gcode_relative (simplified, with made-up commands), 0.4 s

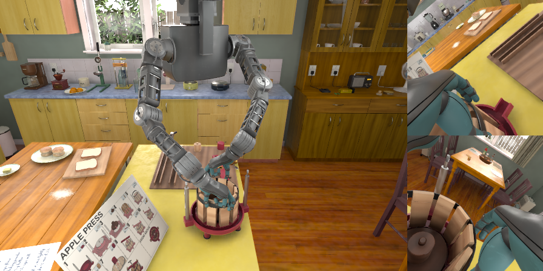R 608 -223 1028, -6 5 -100, 58 82 1, 70, tips 15 4 124, 24 89 125, 6 89 125, -10 40 66. L 460 -135 1032, 2 0 -100, 58 82 1, 60, tips 19 -11 125, 23 -82 126, 8 -91 125, -10 -42 58. Base. Camera 1245 -629 1692, -79 43 -44, 47 88 0

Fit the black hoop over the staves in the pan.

T1 G91 G1 X8.8 Y-5.1 Z16.2 A0.0 B0.0 C0.0 S62.6
T2 G91 G1 X-9.6 Y6.0 Z16.3 A0.0 B0.0 C0.0 S60.9
T2 M100 (thumb) -0.5 4.6 -0.1
T2 M100 (index) 0.0 0.5 0.0
T2 M100 (middle) 0.0 -0.4 0.2
T2 M100 (ring) 0.0 0.2 1.3
